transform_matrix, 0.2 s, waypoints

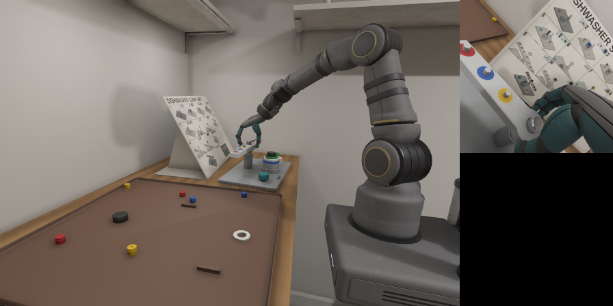R 441 -264 103, -1 -1 -100, 100 -5 -1, 43, tips 12 9 105, 19 65 105, 5 64 106. Base. Camera 265 622 283, 26 -94 -23, -96 -27 3
matrix: 0.048 0.999 -0.008 0.441 0.999 -0.048 -0.008 -0.264 -0.008 -0.007 -1.000 0.103; gripper: 0.043; thumb: 0.012 0.009 0.105; index: 0.019 0.065 0.105; middle: 0.005 0.064 0.106
base: 0.000 0.000 0.000

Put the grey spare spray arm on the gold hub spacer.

matrix: 0.045 0.999 -0.007 0.450 0.999 -0.045 -0.005 -0.249 -0.006 -0.007 -1.000 0.149; gripper: 0.056; thumb: 0.013 0.004 0.105; index: 0.019 0.072 0.105; middle: 0.005 0.073 0.106
